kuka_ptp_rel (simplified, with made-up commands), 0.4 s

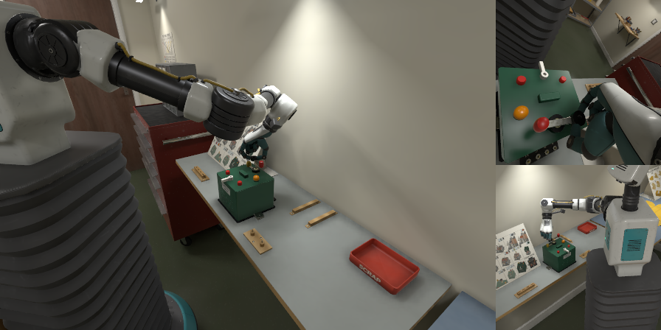R joints 4 65 80 102 -92 -94, 330 -502 962, 1 0 -100, 8 100 0, 11, tips 18 29 107, 18 64 108, 6 45 62, -10 43 56, -22 42 51. Torso joints 455. Base. Camera -450 -614 1333, 88 15 -44, 16 -99 -3

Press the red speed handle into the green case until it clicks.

PTP_REL {A1 1.23, A2 -1.37, A3 -1.72, A4 -2.68, A5 -6.10, A6 -8.05}
GRIP(0.0)
